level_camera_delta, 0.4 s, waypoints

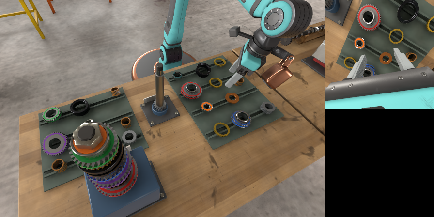R 248 435 447, -25 96 9, 37 1 93, 70. Camera 559, 1 82 58, 100 -1 0

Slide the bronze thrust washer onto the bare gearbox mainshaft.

R541535497503440520500
